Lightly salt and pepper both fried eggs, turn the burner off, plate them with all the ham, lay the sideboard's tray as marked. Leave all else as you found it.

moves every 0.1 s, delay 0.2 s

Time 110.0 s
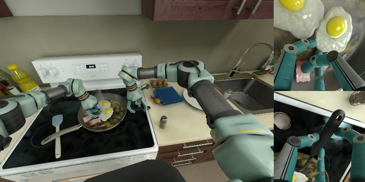C541 R503627360526596493492495400044t500492645i533524647m468524647e552554337 L438641359534594499594466497026t500472603i515492646m485490646e400565294 E485540

R509495498501500511500 L491470499
R510492498501501510500 L487466498500499501500
R510488498500500509500 L481464497500498503500
R511484499500500508500 L470464494500496507500
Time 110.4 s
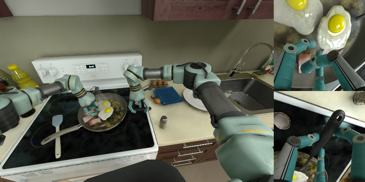C541 R505628360516598493492494400044t500492645i533524647m468524648e560556337 L436634359534594499594466497027t500471602i515492646m484491646e398561293 E485540

R512478499500500506500 L455466490499493513500t500501500
R512475498500500505500 L444470487499491518500
R511473498 L438474485499489522500
R510477498500500502500 L443479486499490521500
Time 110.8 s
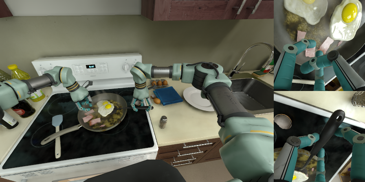C541 R508623360507600493493494400044t500492645i533524647m468524648e569555336 L426623358527596500596473501027t500471602i515492646m485491646e393552290 E485540

R507482499 L456485488499492516500
R505488499 L472490492499495511500
R502494499500500501500 L486495496
hold
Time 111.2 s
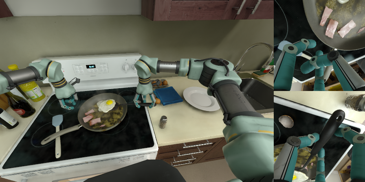C541 R511617360505600493493494400044t500492645i533524647m468524648e574551335 L408616355507600501599493511026t500472602i515492646m485491646e389542286 E485540

hold
hold
L501498498
hold
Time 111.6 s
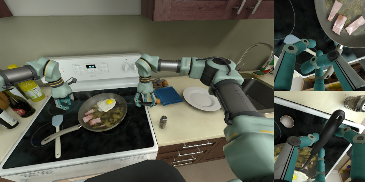C541 R512615360504600493493493400044t500492645i533524647m468524648e574550335 L403615354500600500599500515026t500472602i515492646m485491646e388541285 E485540

hold
R500498499
R499497499
hold
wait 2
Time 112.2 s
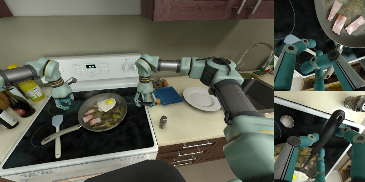C541 R512615360504600493493493400044t500492645i533524647m468524648e574550335 L403615354500600500599500514026t500472602i515492646m485491646e388541285 E485540

R504498498500503501500 L506500496500495500500
R510498497500506501500 L512502494500488500500
R522497495500513501500 L525506490500475500500
R533496494500518501500 L537510487500463500500
R542495492500524501500 L549513483500452500500e503520506
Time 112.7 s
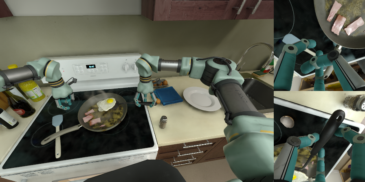C541 R513614359504600493490493401044t500492645i533524647m468524648e575550334 L404615353500600500598500519026t500472602i515492646m485491646e388541285 E485540

R548495492500527500500 L556514481500446500500e502536506
R550495491500529500500 L558516480500441500500e505546509
R551495491500530500500 L558516480500439500500
R552495490500531500500 L557517480500439500500
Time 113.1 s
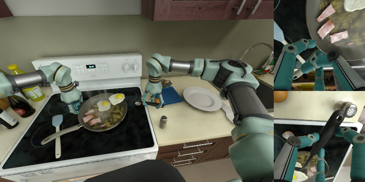C541 R525614358502600492467494406044t500492645i533524647m468524648e587551330 L418620349500600500578500562026t500472602i515492646m485491646e388545286 E485540

R554495490500531500500 L556519481501441500500
R555495490500531501500 L548524483501449500500
R555495490500532501500 L538528486500460499500
R554496490500532500500 L523531490500474499500
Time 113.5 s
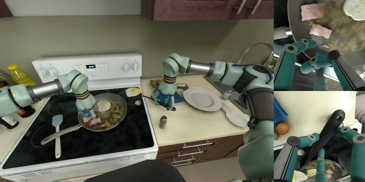C541 R542613355500600492436494424044t500492645i533524647m468524648e603552322 L437626343499600500521500598026t500472602i515492646m485491646e392558289 E485540

R553499490500532500500 L511532494
R553502490500532500500 L503528497
R553505490500532500500 L500521499
R554507490499532500500 L501512502
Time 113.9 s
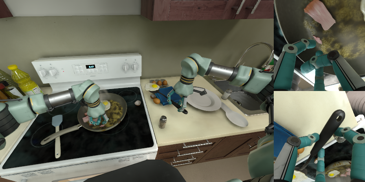C541 R560612352496600492412493452044t500492645i533524647m468524648e616553311 L447636339500600500484500599026t500472602i515492646m485491646e395567292 E485540

R554508490500532500500 L504505505
R555509490500532500500 L509502511
R555509490500532499500 L513500516
R554509490500532499500 L516499520
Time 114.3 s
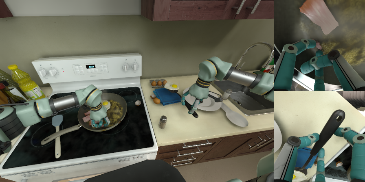C541 R576614350494600493402493483044t500492645i533524647m468524648e627555298 L448642340500600500483500599026t500472602i515492646m485491646e397571292 E485540

R554509490500531499500 L517498522
R551509492498529500500 L516498520
R547509494495526502500 L514497516
R537506498490521504500 L509493511
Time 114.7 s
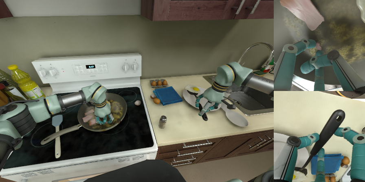C541 R595618347492600495402493520044t500492645i533524647m468524648e633556286 L452642346500600500483500599026t500472602i515492646m485491646e404571296 E485540

R527501501485514507500 L505486506
R516492503481508509500 L499476503500501500500
R507481503479503511500 L495468500500503500500
R500472499479501511500 L485465499500511500500
